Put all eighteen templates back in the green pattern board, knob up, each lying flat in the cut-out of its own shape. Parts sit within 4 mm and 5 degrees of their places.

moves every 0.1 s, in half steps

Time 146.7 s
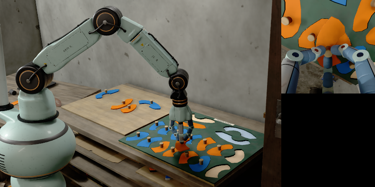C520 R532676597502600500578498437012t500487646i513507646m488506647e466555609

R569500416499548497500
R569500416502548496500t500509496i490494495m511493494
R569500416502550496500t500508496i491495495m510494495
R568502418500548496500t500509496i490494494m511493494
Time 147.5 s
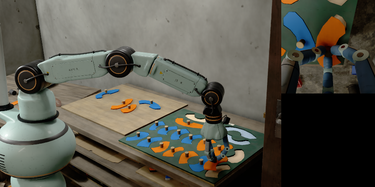C520 R558681566503600500530499405011t500487646i512507646m488506647e476590590

R511522490
Rt500509496i490495495m511493494
Rt500507496i492496496m509495495
hold
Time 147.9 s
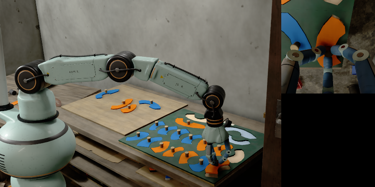C520 R559683565504600499529498404012t500487646i513507646m488507647e477594589

hold
hold
hold
R502500501
hold
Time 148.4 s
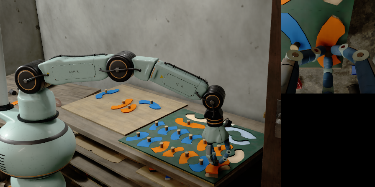C520 R559683565504600499530498404012t500487646i513507646m488507647e477594589

hold
hold
R500508500497506501500
R501516498497510503500
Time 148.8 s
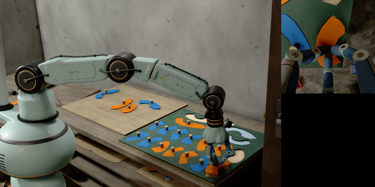C520 R559684565503600498527497404012t500487646i513507646m488507647e477595590

R500520500
R500518500499502502500
R500514500
R500512500
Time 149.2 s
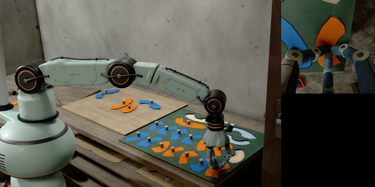C520 R559687565502600497525497403012t500487646i513507646m488507647e478600590

hold
R500502500
Rm508494495
hold
Rt500506498i493496497m506495497
Rt500502499i498499499m502498499
Rt500499500i501501500m499501500
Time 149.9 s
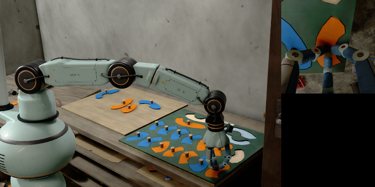C520 R559688565502600497525497403014t500486646i514508646m487507647e478600590

Rt500497500i503502500m498502500
hold
hold
R500496500t500496500i503502500m495503500
R500478500t500496500
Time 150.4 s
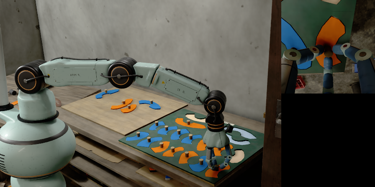C520 R559688565502600497525497403020t500483646i516509646m485509647e478600590

R498458506t500496500
R484448532500496500500
R467452562500490500500
R453464584500482500500
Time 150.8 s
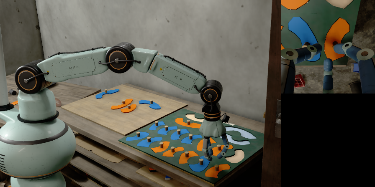C520 R555678571503600497528497404027t500479646i518510646m481511647e476583594

R448486595501474503500
R446496599501470503500
R446500599501466503500
R444500598501466503500
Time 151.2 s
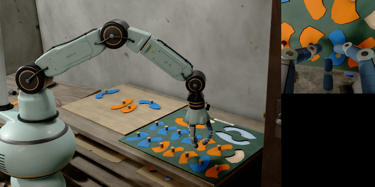C520 R544676592503600498549497413027t500479646i518510646m481511647e471565606

R444500598501466503500
R448500595501466503500
R447500597501466503500
R447500597501466503500
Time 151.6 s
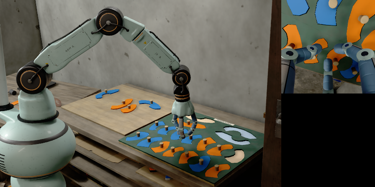C520 R532676614502600498569497428027t500479646i518510646m481511647e466556617

R447500597502466501500
R448500595502466501500
R448500595501466503500
R447500597501466503500
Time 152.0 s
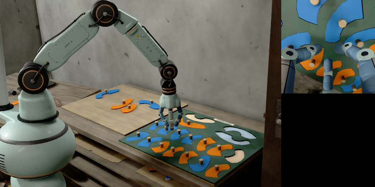C520 R520676635502600499586498449027t500479646i518510646m481511647e461550629

R448500595502466501500
R447500597502466501500
R448500595502466501500
R447500597502466501500
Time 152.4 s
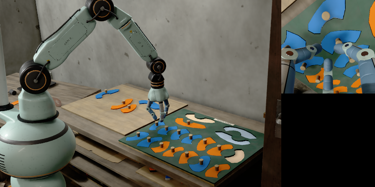C520 R508676656502600500596498473027t500479646i518510646m481511647e455546640

R448500595502466501500
R447500597500466500500
R447502597500466500500
R447500597502466501500
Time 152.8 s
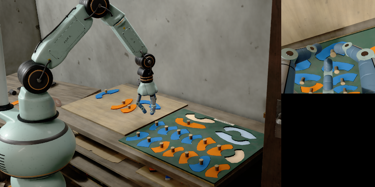C520 R497676677502600500600498498027t500479646i518510646m481511647e449545651

R447500597502466501500
R447500597502466501500
R444502598502466501500
R446500599502466501500
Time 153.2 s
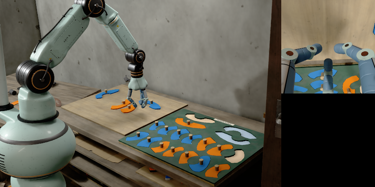C520 R485676698502600501597498524027t500479646i518510646m481511647e442547662

R447500597502466501500
R448500595502466501500
R447500597502466501500
R448500595502466501500
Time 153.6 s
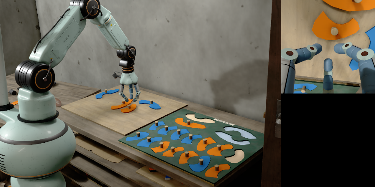C520 R473676719501600502588498548027t500479646i518510646m481511647e436550672

R447502597503466499500
R445502596501466498500
R447500597501466498500
R446500599502464501500
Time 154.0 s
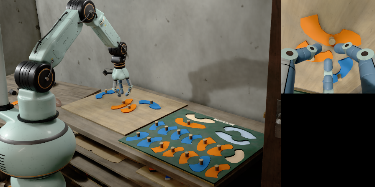C520 R462676741502600502572497569027t500479646i518510646m481511647e429556682

R448500595502466501500
R448500595503466499500
R447502597503466499500
R447502597503466499500
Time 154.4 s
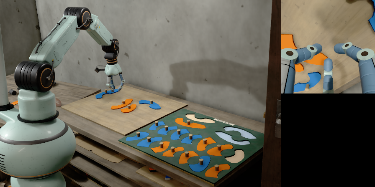C520 R450676762501600503552496586027t500479646i518510646m481511647e423566692

R448502595501468498500
R449502593501468498500
R450506590503470499500
R462512573503480499500
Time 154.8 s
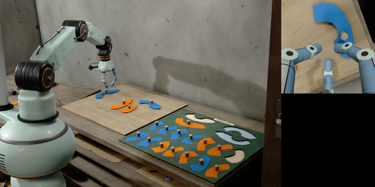C520 R439677782501600504530496595027t500479646i518510646m481511647e416583701

R475514548503488499500
R487510525
hold
hold
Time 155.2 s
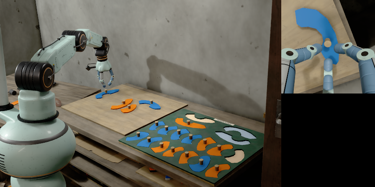C520 R435679788501600505524495597027t500479646i518510646m481511647e413593704

hold
R500524500499498502500
R498544499499496502500t500505500i496498500m505497499
R498544499
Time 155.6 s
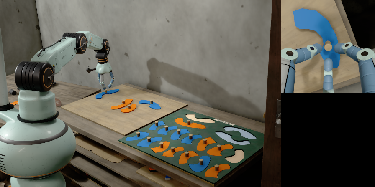C520 R435684788500600504523496597025t500480646i517510646m482511647e414597705

R500528500m505497500
R500516500t500505500i496498500m504498500
Ri496498500m504498500
Rt500505500i496498500m504497500
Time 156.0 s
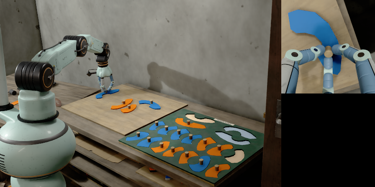C520 R435688788500600505523495597014t500485647i514508647m487508647e414600705

R500500500t500502499i497498499m503498499
Rt500506496i492495495m508495495
Rt500510494i487492492m513492491
Rm514492492
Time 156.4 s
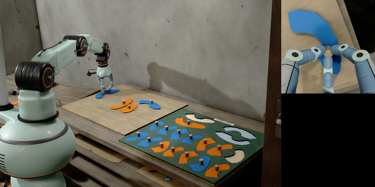C520 R435688788500600505523495597011t500487646i512507646m488507646e414600705

Rm513493492
R500488500
R500468500
R513452486500498500500m512493493
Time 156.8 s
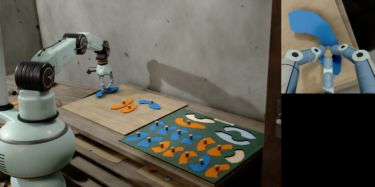C520 R435683788501600505523495597011t500487646i512507646m489507646e414597705

R535450459500494500500
R556460437500486500500
R568478425498478499500
R572492420498472499500
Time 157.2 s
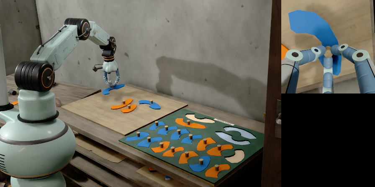C520 R447677774500600505510495599011t500487646i512507646m488507646e420578698

R572498420498470499500
R573498418497468501500
R572498420497466501500
R571498422498466499500
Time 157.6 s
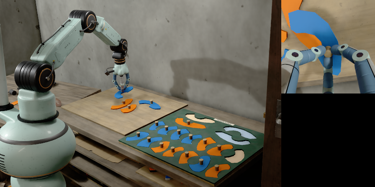C520 R463676757499600505485495599011t500487646i512507646m488507646e429568690

R572500420498466499500
R572500420498466499500
R574500421498468499500
R571498422498468499500
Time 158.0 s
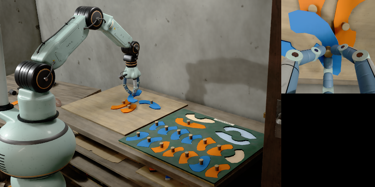C520 R479676739498600504461496592011t500487646i512507646m488507646e438563681

R572498420498466499500
R573500418498466499500
R572500420498466499500
R573500418500466500500
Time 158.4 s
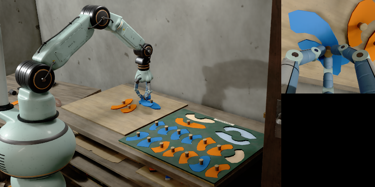C520 R495676722497600503439496579011t500487646i512507646m488507646e446561673

R571498422500468500500
R572498420500466500500
R572500420498466499500i487494492
R572500420498466499500
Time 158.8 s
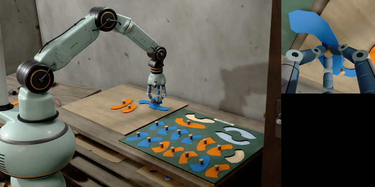C520 R509676706496600503423496564011t500487646i512507646m488507646e454562663

R571500422500468500500
R571500422500468500500
R572500420500466500500
R572500420500466500500
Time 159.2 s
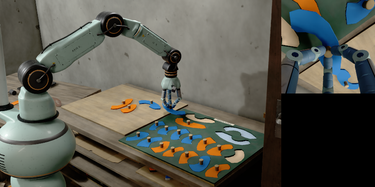C520 R527676687495600502408495539011t500487646i512507645m488506646e463567654

R568500423500470500500
R559502434500478500500
R546502448500484500500
R529502469
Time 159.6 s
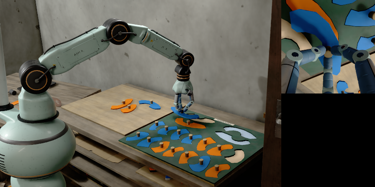C520 R538677674494600502403494524011t500487646i512507645m488506646e469573647

R513500486499496497500
hold
hold
hold
Ri488493493
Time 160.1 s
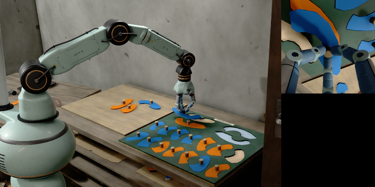C520 R539676673495600501403495523011t500487646i512507645m488506646e470574646

hold
B500498500
B500494500
B500489500
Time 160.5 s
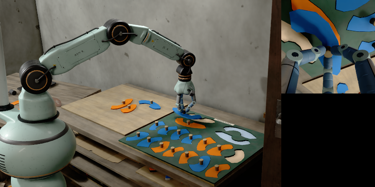C520 R540676672495600501403495523011t500487646i512507645m488506646e470574645

B500484500
B499480500
B499476499
B500473499
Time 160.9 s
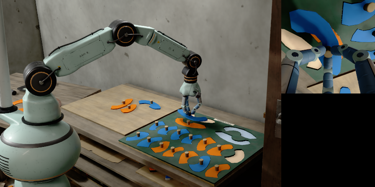C520 R546676665495600501403495524011t500487646i512507645m488506646e476574639

B500470500
B499467500
B499466500
B499464499
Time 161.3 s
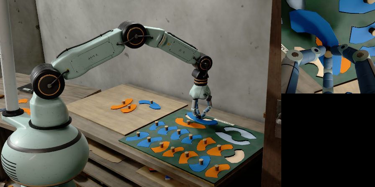C520 R557676654495600501403495524011t500487646i512507645m488506646e486574629

B499463499
B500463500
B500462500
B499464499
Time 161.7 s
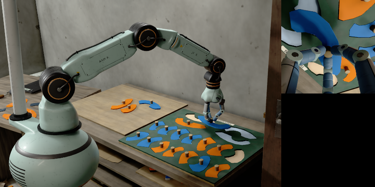C520 R568677642495600501403495524011t500487646i512507645m488506646e497574617

B499465499
B499467500
B500470500
Rt500510495i489494494 B500473500
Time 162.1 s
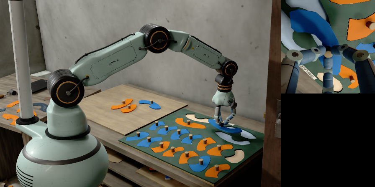C520 R578676632495600501403495524011t500487646i512507645m488506646e507574607

R499500502 B500475500
B499479500
B499483499
B500488499
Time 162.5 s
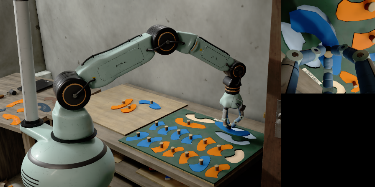C520 R584677625495600501403495524011t500487646i512507646m488506646e514574600

B500493500
hold
hold
hold
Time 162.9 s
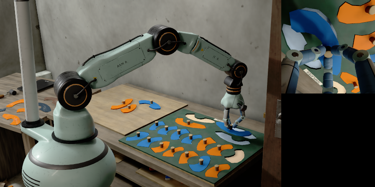C520 R584677625495600501403495524011t500487646i512507646m488506646e515574598

R496514500500500496500
R494530499501498494500
R494536499
R497536501
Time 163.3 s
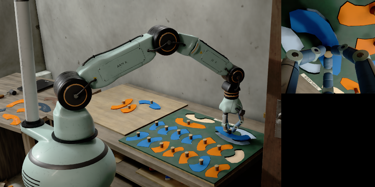C520 R583683625498600501403498523011t500487646i512507646m488506646e515574599

R500530500
R500524500
R500516500
R500510500
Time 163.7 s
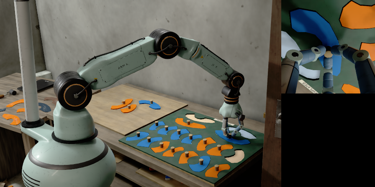C520 R584687625498600501403498523011t500487646i512507646m488506646e516578599

R500506500
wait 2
Rt500508497i491495496m510495495
Rt500503499i497498499m503498499
Rt500499500i501500500m499500500
Rt500497500i502501500m498501500
hold
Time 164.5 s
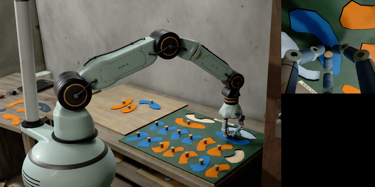C520 R584688625498600501403498523016t500484646i514508646m486508646e516578599

hold
R500498500t500496500i503502500m496502500
R500478500i503502500m496503500
R494456504t500497500i503502500
R470448524500504500500t500498500
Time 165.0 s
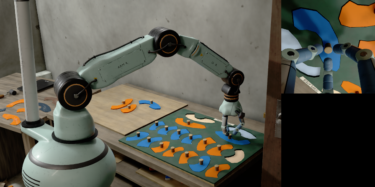C520 R583683625498600501403498523024t500480646i517510646m483510646e515575599

R444452548500508500500
R428470567498512499500
R418486573498518499500
R415498576499522502500
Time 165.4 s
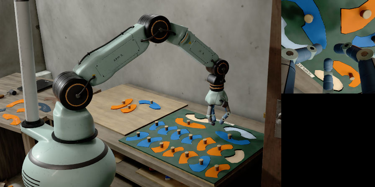C520 R568676638499600501405499532026t500479646i518510646m482510646e506563606

R415500575499522502500i501500500
R415500575500524500500
R416500573500524500500
R415500575502524501500
